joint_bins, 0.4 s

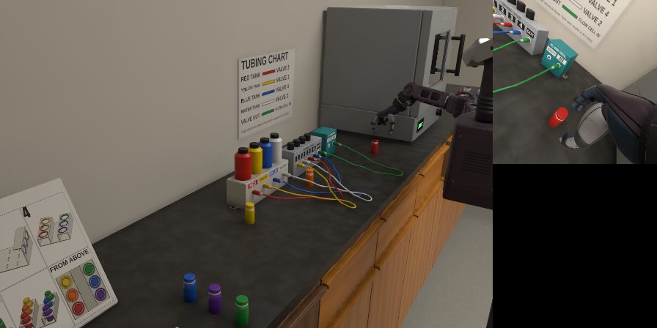R joints 85 77 -80 55 111 -64 -31, 490 -541 96, -1 13 -99, 99 11 0, 46, tips 13 10 104, 20 69 105, 5 69 105, -8 34 56, -18 33 50. Torso joints 706. Base. Camera -94 1351 653, 52 -78 -35, -83 -56 1

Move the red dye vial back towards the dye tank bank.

120 125 129 113 138 131 131 145 128 128 128 128 128 128 128 128 128 128 128 128 128 128 128 128 128 128 128
